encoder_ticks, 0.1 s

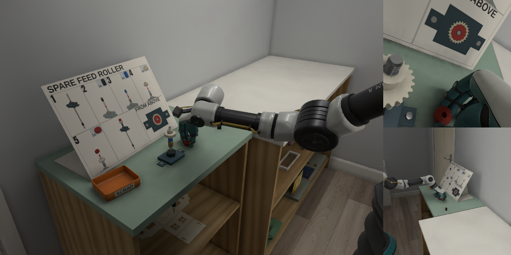R joints 32 30 56 3 -59 39, 539 -573 15, 0 0 -100, 66 -75 0, 20, tips 16 30 124, 21 66 126, 4 63 125, -13 59 122, -28 61 110. Torso joints 360. Base. Camera 376 288 524, 15 -88 -46, -99 -17 -1
2410,2391,2682,2085,1376,2486,20,16,30,124,21,66,126,4,63,125,-13,59,122,-28,61,110,360,0,0,2048

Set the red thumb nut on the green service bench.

2410,2390,2680,2085,1376,2487,5,17,38,122,21,60,124,4,61,124,-12,59,122,-27,61,110,360,0,0,2048
